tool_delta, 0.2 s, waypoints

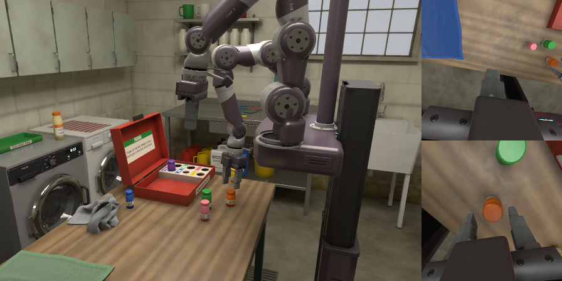R 88 524 1134, -8 99 -7, -66 0 75, 53. L -54 205 824, -10 99 3, 32 1 95, 0. Base. Camera 623, 0 29 96, 100 -1 0

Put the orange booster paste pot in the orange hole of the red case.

R496501534500500500500 L500500500500500500501 B501500500
